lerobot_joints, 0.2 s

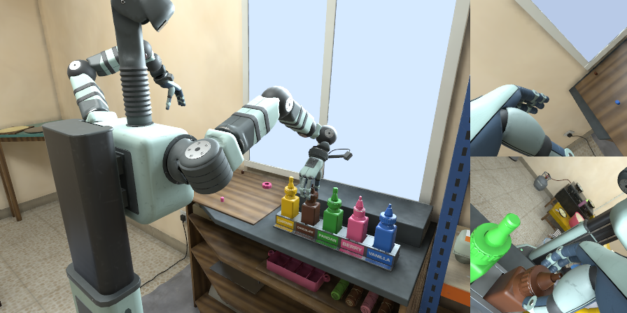R joints 117 1 2 63 55 -91 130, 481 -277 150, 0 0 -100, -100 8 0, 43, tips 13 11 105, 20 66 106, 6 66 106, -8 36 47. L joints 170 54 47 109 81 -17 -35, 441 331 394, 0 0 -100, -99 -17 0, 81, tips 13 10 103, 18 -89 104, 3 -89 105, -11 -90 102. Torso joints 703. Base. Camera -377 -681 593, 72 61 -32, 64 -77 -2
{"right_j1.pos": 116.9, "right_j2.pos": 1.3, "right_j3.pos": 2.1, "right_j4.pos": 63.1, "right_j5.pos": 55.3, "right_j6.pos": -91.0, "right_j7.pos": 129.7, "right_grip.pos": 53, "right_thumb_x.pos": 13.3, "right_thumb_y.pos": 10.8, "right_thumb_z.pos": 104.8, "right_index_x.pos": 20.4, "right_index_y.pos": 66.4, "right_index_z.pos": 105.6, "right_middle_x.pos": 5.5, "right_middle_y.pos": 65.5, "right_middle_z.pos": 105.6, "right_ring_x.pos": -8.3, "right_ring_y.pos": 35.9, "right_ring_z.pos": 47.2, "left_j1.pos": 169.9, "left_j2.pos": 53.5, "left_j3.pos": 47.4, "left_j4.pos": 109.3, "left_j5.pos": 81.2, "left_j6.pos": -16.8, "left_j7.pos": -34.8, "left_grip.pos": 100, "left_thumb_x.pos": 12.6, "left_thumb_y.pos": 10.3, "left_thumb_z.pos": 103.3, "left_index_x.pos": 17.7, "left_index_y.pos": -89.0, "left_index_z.pos": 104.3, "left_middle_x.pos": 3.4, "left_middle_y.pos": -89.5, "left_middle_z.pos": 105.3, "left_ring_x.pos": -10.6, "left_ring_y.pos": -90.1, "left_ring_z.pos": 102.1, "t1.pos": 702.9, "forward.pos": 0.0, "left.pos": 0.0, "turn_left.pos": 0.0}

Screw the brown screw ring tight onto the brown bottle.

{"right_j1.pos": 121.5, "right_j2.pos": -6.6, "right_j3.pos": -2.1, "right_j4.pos": 73.3, "right_j5.pos": 46.0, "right_j6.pos": -80.0, "right_j7.pos": 115.8, "right_grip.pos": 66, "right_thumb_x.pos": 13.2, "right_thumb_y.pos": 6.5, "right_thumb_z.pos": 104.8, "right_index_x.pos": 20.4, "right_index_y.pos": 71.5, "right_index_z.pos": 105.6, "right_middle_x.pos": 5.5, "right_middle_y.pos": 71.3, "right_middle_z.pos": 105.6, "right_ring_x.pos": -8.3, "right_ring_y.pos": 34.9, "right_ring_z.pos": 50.6, "left_j1.pos": 170.0, "left_j2.pos": 53.5, "left_j3.pos": 47.5, "left_j4.pos": 109.4, "left_j5.pos": 81.3, "left_j6.pos": -16.8, "left_j7.pos": -34.8, "left_grip.pos": 100, "left_thumb_x.pos": 12.6, "left_thumb_y.pos": 10.3, "left_thumb_z.pos": 103.3, "left_index_x.pos": 17.8, "left_index_y.pos": -89.0, "left_index_z.pos": 104.3, "left_middle_x.pos": 3.4, "left_middle_y.pos": -89.5, "left_middle_z.pos": 105.3, "left_ring_x.pos": -10.6, "left_ring_y.pos": -90.1, "left_ring_z.pos": 102.1, "t1.pos": 702.9, "forward.pos": 0.0, "left.pos": 0.1, "turn_left.pos": 0.0}
